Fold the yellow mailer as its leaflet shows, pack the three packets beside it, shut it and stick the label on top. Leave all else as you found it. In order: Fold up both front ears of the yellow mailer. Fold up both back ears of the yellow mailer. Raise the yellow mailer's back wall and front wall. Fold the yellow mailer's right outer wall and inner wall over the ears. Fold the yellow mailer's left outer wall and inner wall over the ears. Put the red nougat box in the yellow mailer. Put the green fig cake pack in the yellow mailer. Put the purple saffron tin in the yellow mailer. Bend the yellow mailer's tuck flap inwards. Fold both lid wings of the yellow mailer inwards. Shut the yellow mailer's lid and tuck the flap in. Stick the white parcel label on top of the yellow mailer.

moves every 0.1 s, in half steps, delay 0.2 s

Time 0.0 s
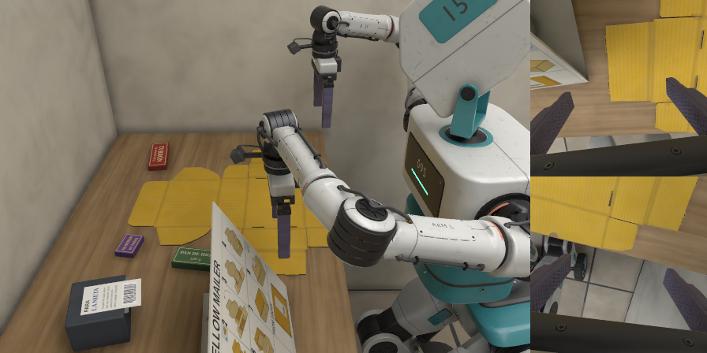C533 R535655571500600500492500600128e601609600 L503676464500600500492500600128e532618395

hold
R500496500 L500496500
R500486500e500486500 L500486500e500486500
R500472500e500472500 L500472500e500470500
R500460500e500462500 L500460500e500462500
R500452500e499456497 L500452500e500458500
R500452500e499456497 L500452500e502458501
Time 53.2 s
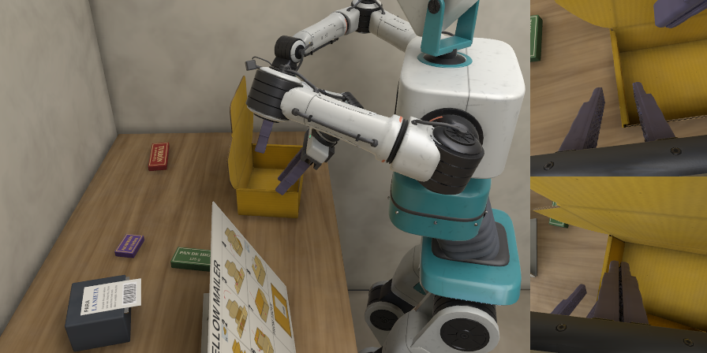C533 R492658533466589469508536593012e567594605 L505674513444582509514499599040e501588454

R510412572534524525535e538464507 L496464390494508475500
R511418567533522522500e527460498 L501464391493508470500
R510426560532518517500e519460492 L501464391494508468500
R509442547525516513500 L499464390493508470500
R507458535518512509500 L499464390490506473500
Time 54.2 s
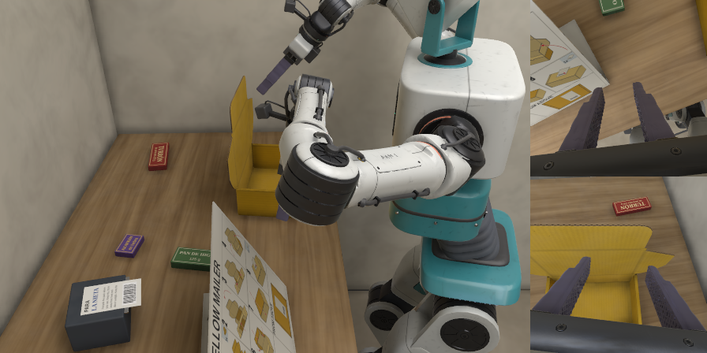C533 R496626558438576519530501595076e582576607 L505652453483598506528499596040e513584377

L497484447
L496492472498500499500
L499498490
hold
hold
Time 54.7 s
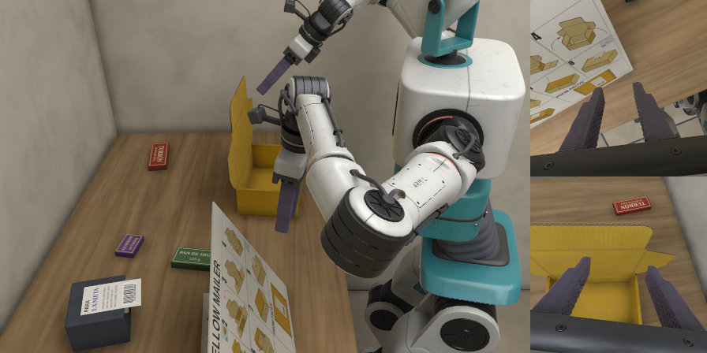C533 R496626558438576519530501595076e581576607 L505647439486599505530500595040e526591362

hold
hold
hold
L502500501
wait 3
R500496500 L500496500e503490499
R500482500e498480499 L500482500e503476499
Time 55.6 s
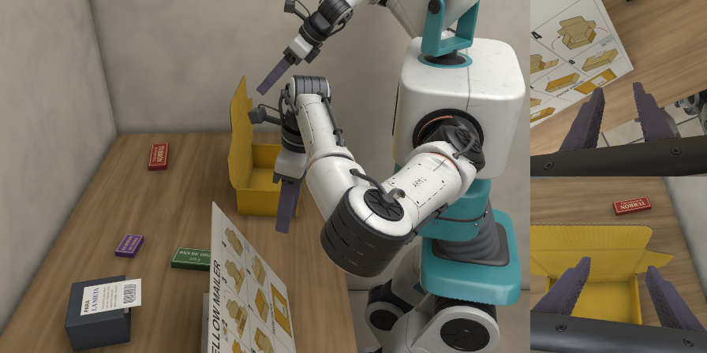C533 R496626558438576519530501595076e581576607 L505647439486599504530500595040e526591362

R500466500e498464499 L500466500e500464500
R500456500e498456499 L501456498e500456500
R500452500e498454499 L501452498e500454500
R500454500e498454499 L500454500e500456500
R500464500e498458499 L500464500e500458500
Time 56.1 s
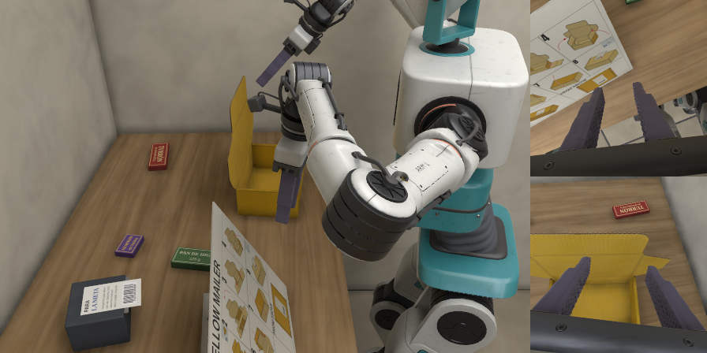C533 R496618558438576519530501595076e581567606 L505639439486599504530500595040e526581362

R500480500e498474499 L500480500e500474500
hold
hold
hold
hold
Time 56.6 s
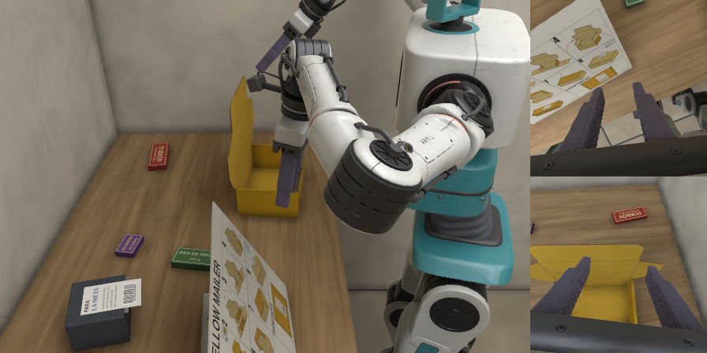C533 R496611558438577519530501595076e581561606 L505632439486599504530500595040e526576362

L500498500
B500500502
B501500509
B502500519
R498500499 B503500530
B504500539
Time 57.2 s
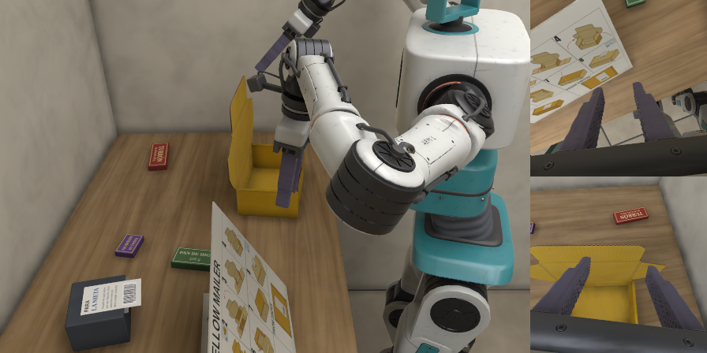C533 R494611557438576518528501596076e577561606 L505632437486599504528500596040e529575360

B505500548
R499500497 L501500498 B506501556
B507501562
B507500568
B507500572
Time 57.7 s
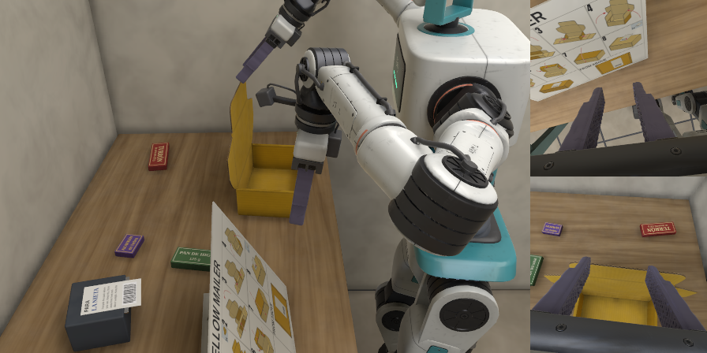C533 R479611536436577506511501599076e550561599 L512632421485599502511500599040e550576349

L500500500 B508501575
B508501577
B508500579
B508500578
R500498500 B508501575
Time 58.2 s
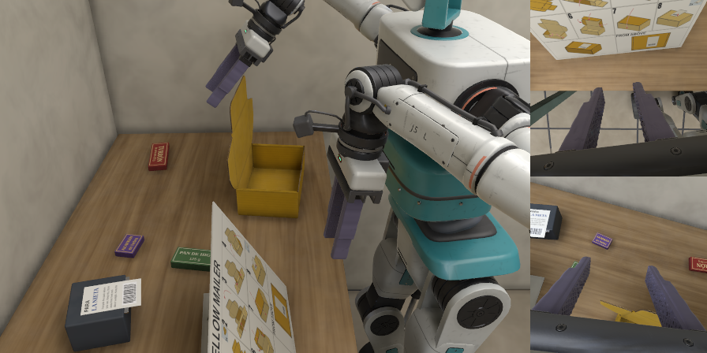C533 R463611500437577488482501598076e512561580 L527632399486599498482500598040e586576341

B508501571
B507500567
B506500561
R501500503 B506500554
B505500546
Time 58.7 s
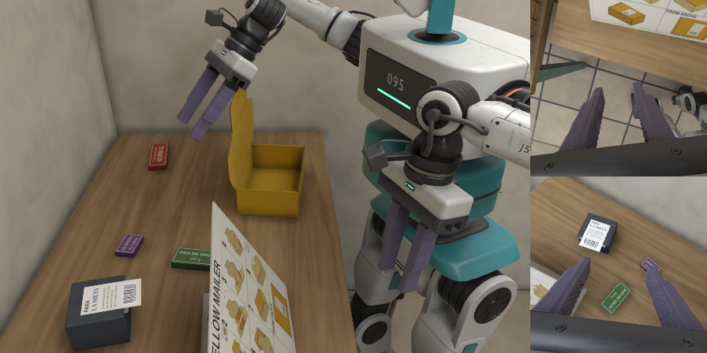C533 R458611462443577471455500590076e484561553 L548632382487599494456500590040e619576343

R499500502 B504500537
B503501528
B502500518
R500500500 B501500508
R498500503 L497500501
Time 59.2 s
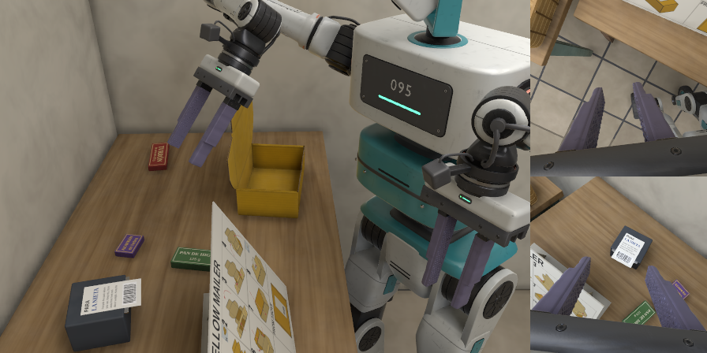C533 R460611442447577463443501582076e474561539 L560632376488599492443500582040e633576346

hold
hold
hold
R483520539502516497500
R467542583504534493500
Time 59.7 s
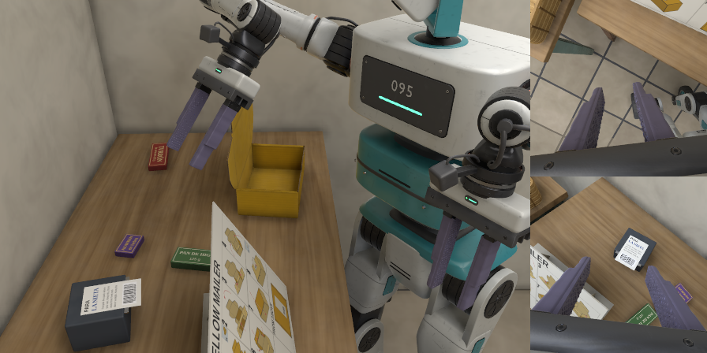C533 R460611441448576462442501581076e473561538 L561632376488599492442500582040e634576347

R458554605505544491500
R455556613504548493500
R456558619502550492500e515536556
R457556621501550494500e520536559
R458554620502548497500e523540556
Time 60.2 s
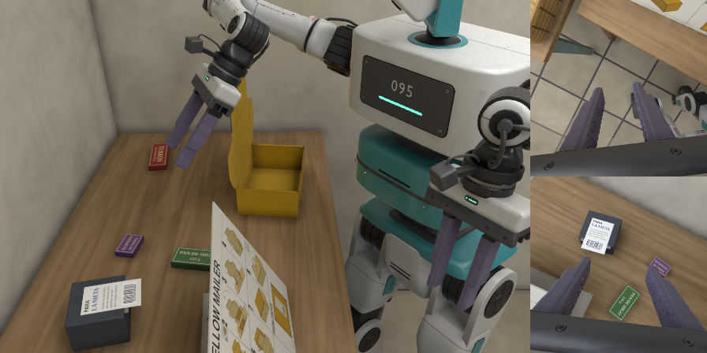C533 R451622462443580481469501595076e474568548 L561632376488599492442500582040e635576347

R460556621502548497500e526540553
R461554619501548498500
R461554619500546500500
R463554620500546500500
R463554620501546498500
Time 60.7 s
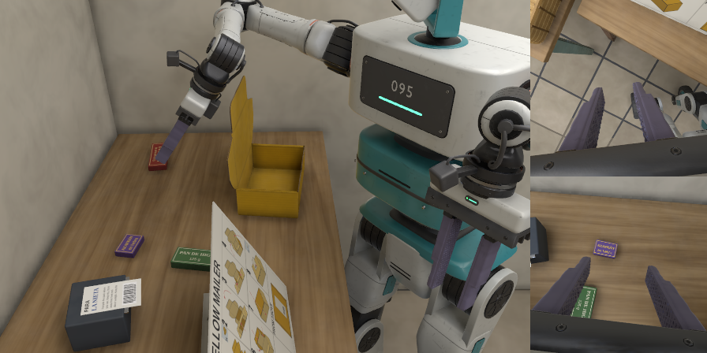C533 R438639498445583511520501598076e483582568 L561632376488599492442500582040e635576347

R464552618501546498500
R465552617500546500500
R465554617500544500500
R465554617500544500500
R466554615500544500500
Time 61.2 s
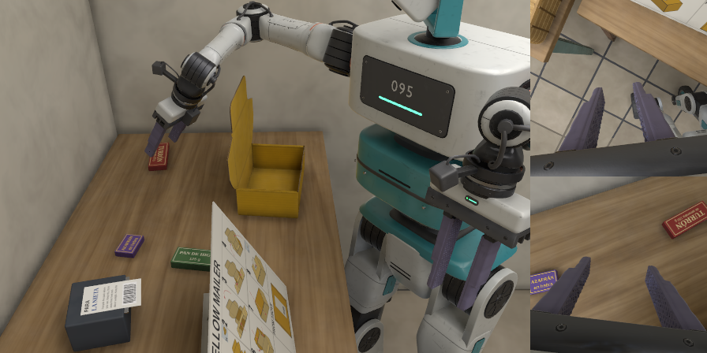C533 R428652528455584531557501582076e490589576 L561632376488599492442500582040e635576347

R466554615498546499500
R465556612497546498500
R464556609495544497500
R465554605492542498500
R467550597491540499500
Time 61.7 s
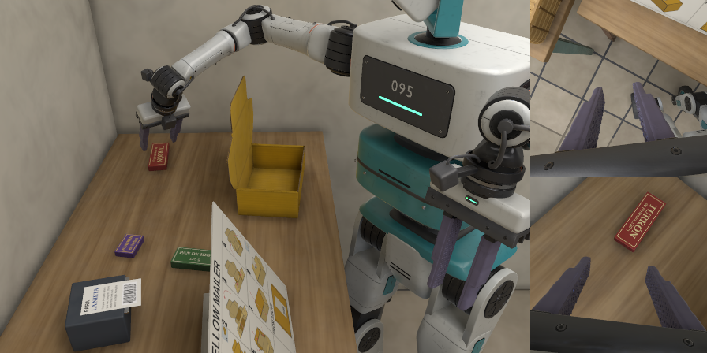C533 R418670564476585547589500546076e490591576 L561632376488599492442500582040e635576347

R470542580493534500500
R477534558496526500500
R487518529497514501500
R494504506
hold
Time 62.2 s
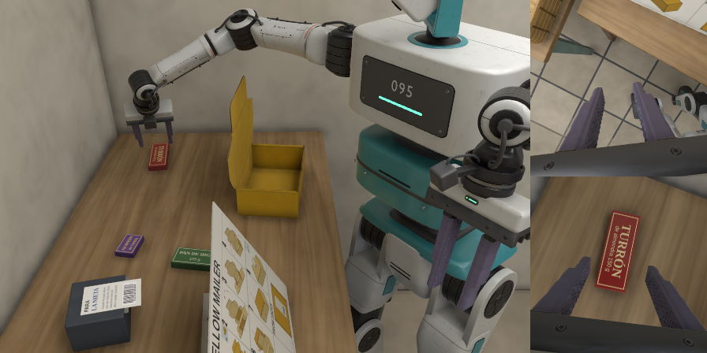C533 R410682587493588547599499515076e483592568 L561632376488599492442500582040e635576347

hold
hold
hold
R498500499
hold
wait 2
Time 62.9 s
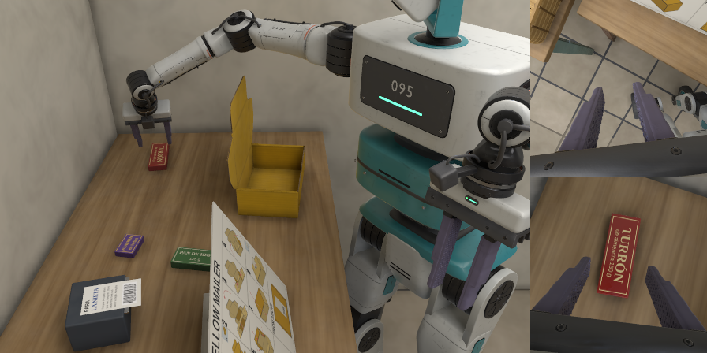C533 R410681587493588547599500515076e483592568 L561632376488599492442500582040e635576347

R498524511500504500500
R498550522500506500500
R499560525500506500500
R498558522500504500500
R498548515500502500500
R499534509
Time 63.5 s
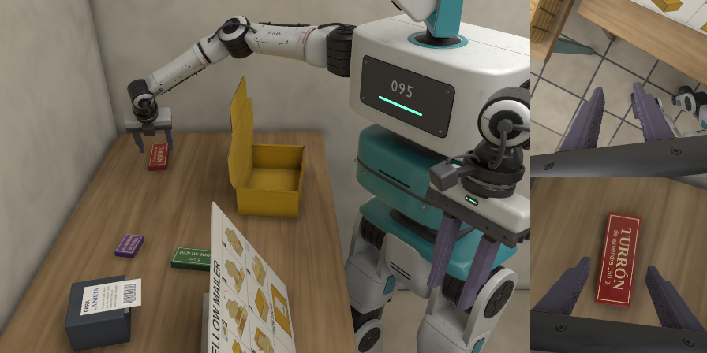C533 R409690591495588547599500511076e479596563 L561632376488599492442500582040e635576347

R500518504
hold
hold
R500500500500500500497
R500500500
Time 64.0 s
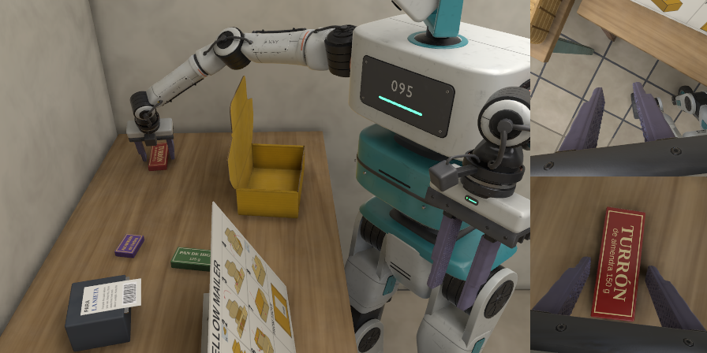C533 R409698593495588547599500510076e477600559 L561632376488599492442500582040e635576347

hold
hold
R500500500500500500497
hold
R500500500500500500497
hold
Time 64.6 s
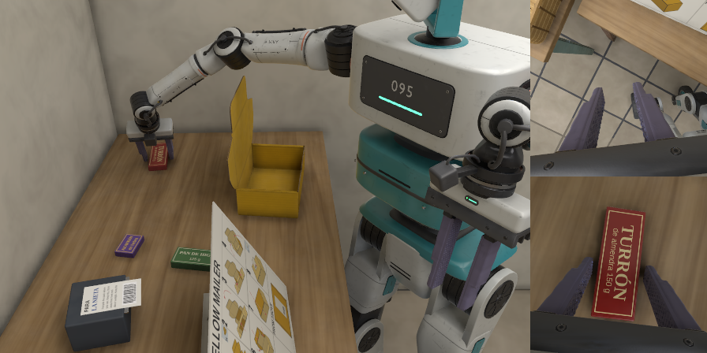C533 R409698593495588547599500510070e477600559 L561632376488599492442500582040e635576347

R500500500500500500497
hold
R500500500500500500497
hold
R500500500500500500497
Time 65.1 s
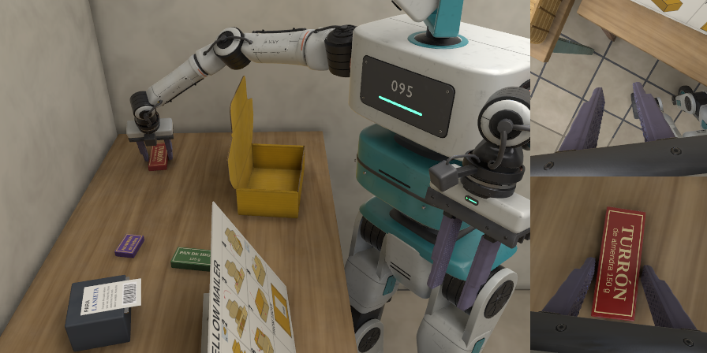C533 R409698593495588547599500510061e477600559 L561632376488599492442500582040e634576347

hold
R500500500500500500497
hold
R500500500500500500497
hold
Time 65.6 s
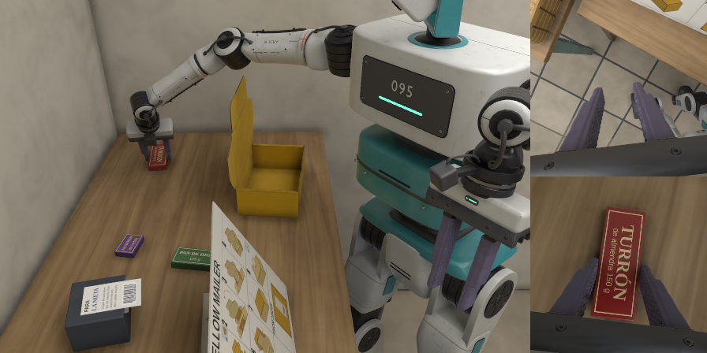C533 R409698593495588547599500510055e477600559 L561632376488599492442500582040e634576347

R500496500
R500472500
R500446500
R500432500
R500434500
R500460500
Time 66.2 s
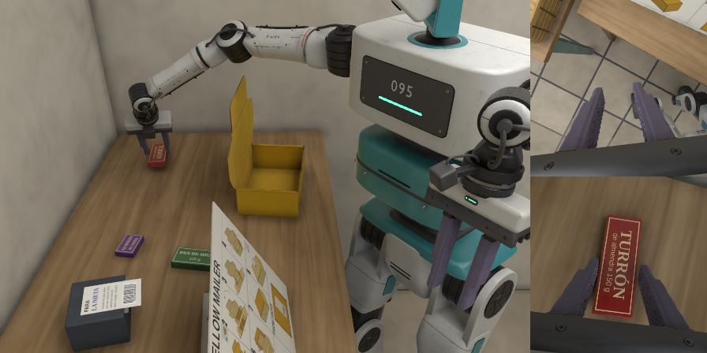C533 R409690593495588547599500510055e479597562 L561632376488599492442500582040e634576347

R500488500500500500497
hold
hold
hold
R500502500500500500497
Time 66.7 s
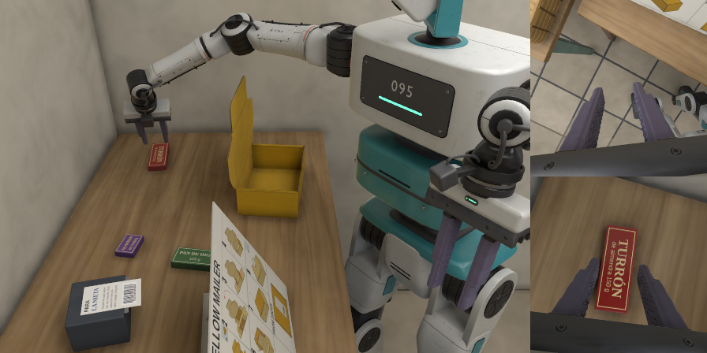C533 R409683593495588547599500510050e481594566 L561632376488599492442500582040e634576347

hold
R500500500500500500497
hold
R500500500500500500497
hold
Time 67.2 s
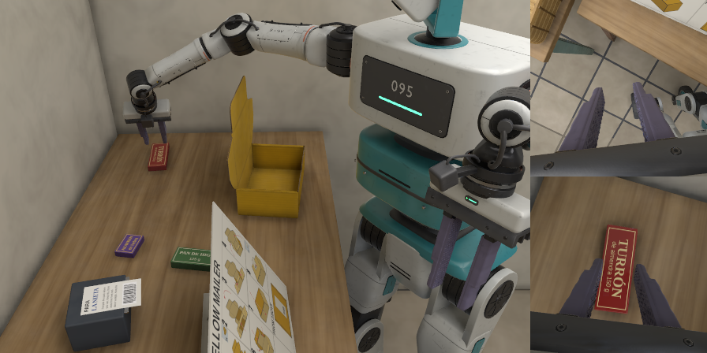C533 R409683593495588547599500510044e481594566 L561632376488599492442500582040e635576347

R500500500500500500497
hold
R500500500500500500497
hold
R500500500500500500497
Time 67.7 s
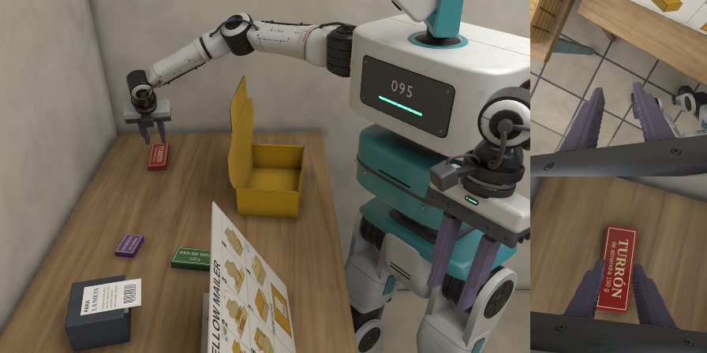C533 R409683593495588547599500510035e481594566 L561632376488599492442500582040e635576347

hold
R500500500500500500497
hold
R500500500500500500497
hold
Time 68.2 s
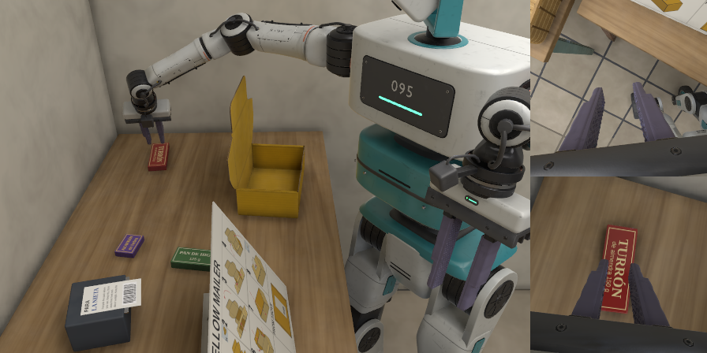C533 R409683593495588547599500510029e481594566 L561632376488599492442500582040e635576347

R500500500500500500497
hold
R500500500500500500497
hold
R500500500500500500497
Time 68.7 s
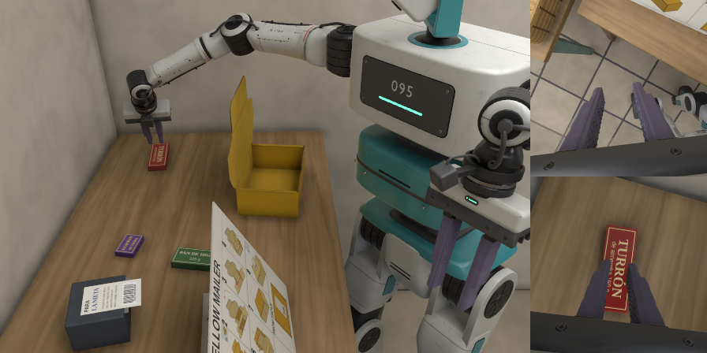C533 R409683593495588547599500510020e481594566 L561632376488599492442500582040e635576347

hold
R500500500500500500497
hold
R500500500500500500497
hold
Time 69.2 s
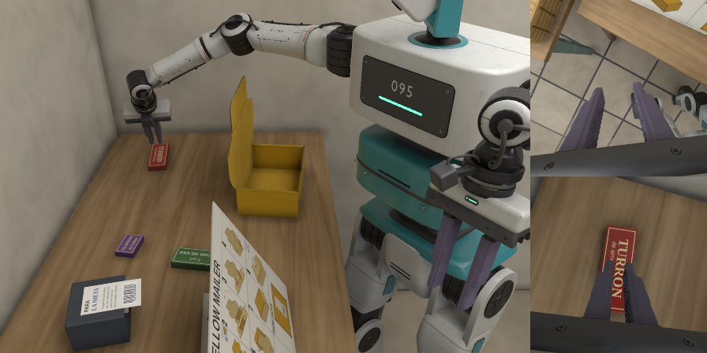C533 R409683593495588547599500510014e481594566 L561632376488599492442500582040e635576347

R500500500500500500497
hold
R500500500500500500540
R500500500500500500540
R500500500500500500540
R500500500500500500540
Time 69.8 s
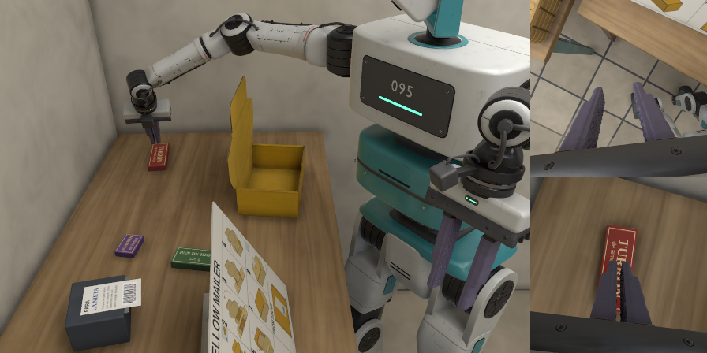C533 R409683593495588547599500510005e481594566 L561632376488599492442500582040e635576347

R500500500500500500535
hold
hold
hold
R500508500
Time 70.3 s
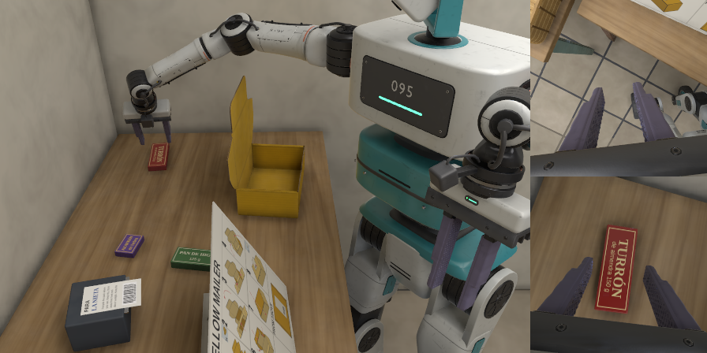C533 R409683593495588547599500510070e481594566 L561632376488599492442500582040e635576347

R501542503
R500570507500502500500
R499570509
R499554509
R500528504
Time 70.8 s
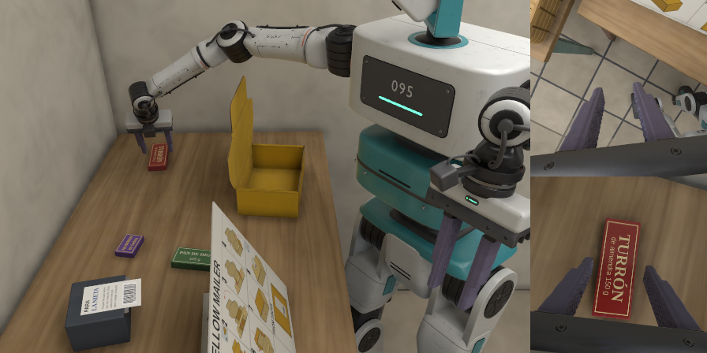C533 R409694594496588547600500509070e479597562 L561632376488599492442500582040e635576347

hold
hold
hold
R499500502500500500497
hold
R500500500
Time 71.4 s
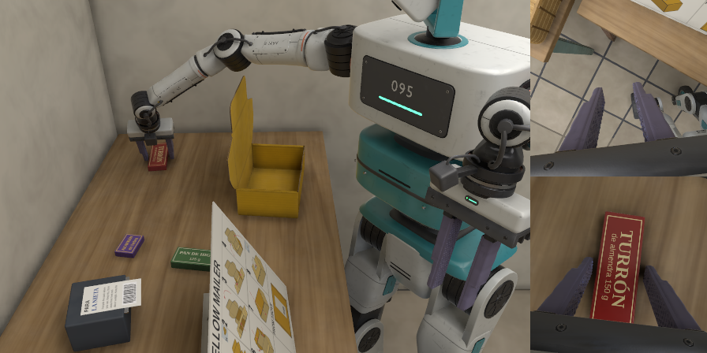C533 R409699595495588547600500509070e477602558 L561632376488599492442500582040e635576347

hold
hold
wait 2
R500500500500500500497
hold
R500500500500500500497
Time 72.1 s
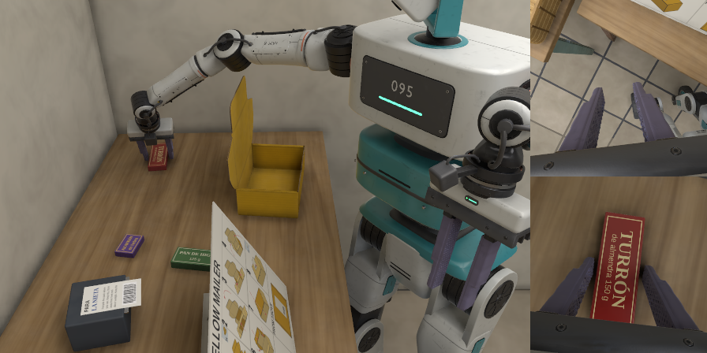C533 R409699595495588547600500510067e477602558 L561632376488599492442500582040e634576347

hold
R500500500500500500497
hold
R500500500500500500497
hold
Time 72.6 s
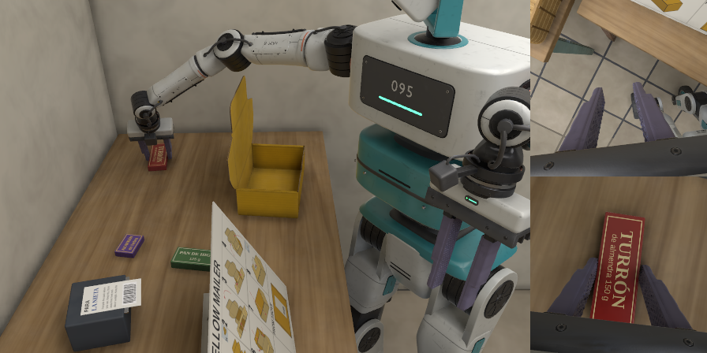C533 R409699595495588547600500509058e477602558 L561632376488599492442500582040e634576347

R500500500500500500497
hold
R500500500500500500497
R500500500500500500497
R500500500500500500497
hold
R500500500500500500497
hold
R500494500
R500472500
R502448501
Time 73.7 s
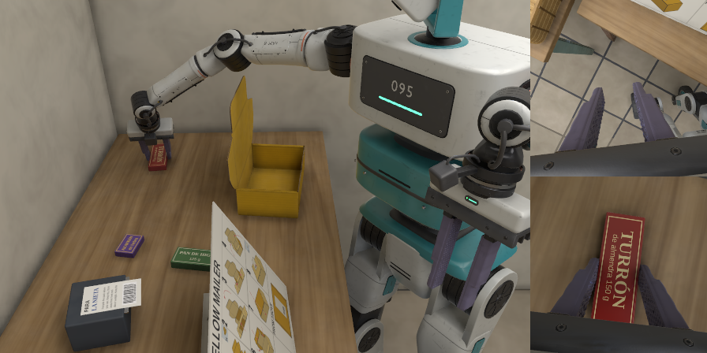C533 R409699595495588547600500510054e477602558 L561632376488599492442500582040e635576347

R500432500
R500432500
R500458500
hold
hold
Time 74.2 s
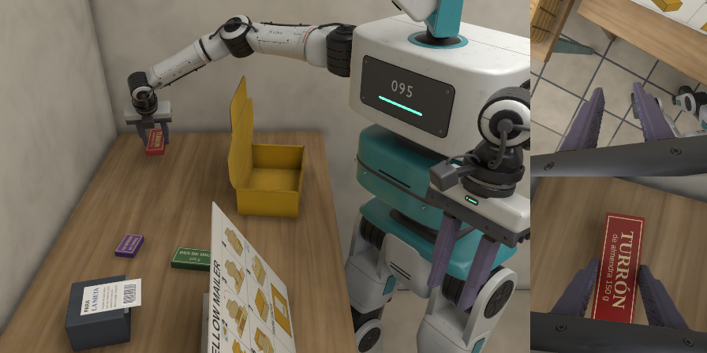C533 R409684595495588546600501510054e481595565 L561632376488599492442500582040e634576347

hold
R509486459501494498500
R518474415501486498500
R524468391500482500500
R530468388500480500500
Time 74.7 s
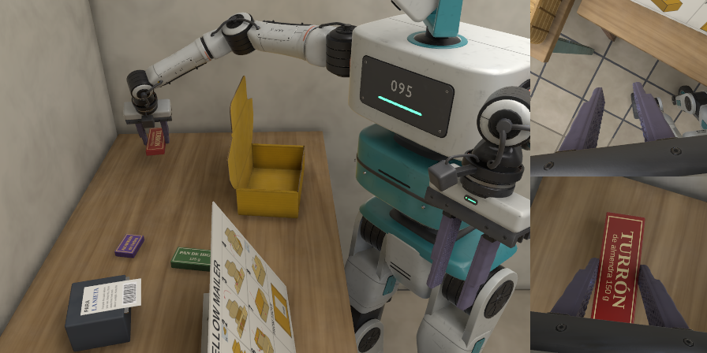C533 R410682589494588547599500513054e482594567 L561632376488599492442500582040e634576347

R536468386500480500500
R540468387498482499500
R545468387498482499500
R549468387500482500500
R553468389501482498500e484488483 Le500502500
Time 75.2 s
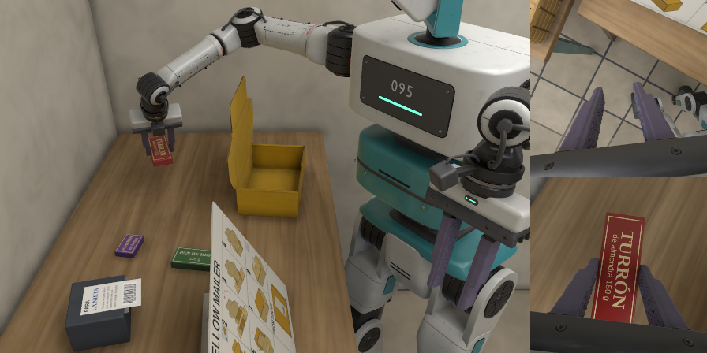C533 R420673558485588545595500531054e487591572 L561632376488599492442500582040e634576347

R554468390499482497500e478484475
R558468392498484499500
R562470393498484499500
R564470394499484497500
R567470396499484497500
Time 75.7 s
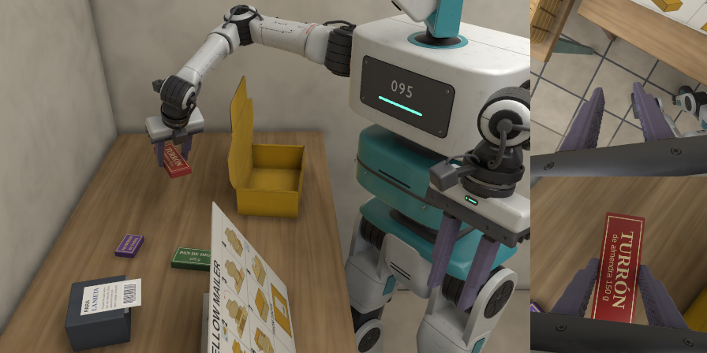C533 R435664528477588541588501547054e483589568 L561632376488599492442500582040e634576347

R571470398501484498500e459478436
R572470401501484498500e458476426
R573470402499486497500e462474416
R576472401499486497500e465472404
R578470402500486500500e473450390
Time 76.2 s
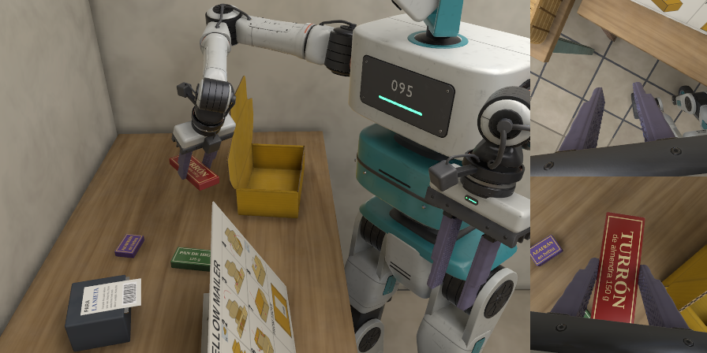C533 R454656501472588538580500560054e472584552 L561632376488599491442500582040e634576347

R579470403500486500500e484432383
R578470405499486497500e501426379
R578470405499488497500e511440378
R578470405501488498500e517462379
R577470407499488497500e531460386
